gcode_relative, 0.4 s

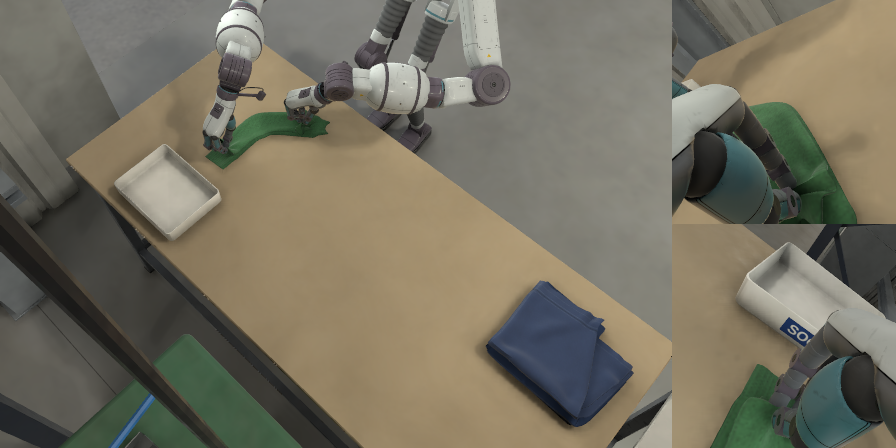R 912 19 36, 0 -1 -100, 100 6 0, 0, tips 22 54 150, 30 70 154, 6 68 153. L 682 128 37, 4 -4 -100, -57 82 -5, 0, tips 23 -47 152, 27 -66 154, 9 -56 79. Base. Camera 1520 1111 1677, -34 -35 -88, -68 73 -2

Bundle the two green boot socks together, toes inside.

T1 G91 G1 X6.7 Y-0.5 Z-2.4 A0.0 B0.0 C0.0 S18.0
T1 M100 (thumb) -1.1 -16.0 3.6
T1 M100 (index) 0.0 11.0 3.2
T1 M100 (middle) -0.6 6.5 1.8
T2 G91 G1 X-3.2 Y6.3 Z-1.0 A0.0 B0.0 C0.0 S5.3
T2 M100 (thumb) -2.5 27.2 9.1
T2 M100 (index) -5.3 -27.8 9.1
T2 M100 (middle) 0.0 1.5 8.6
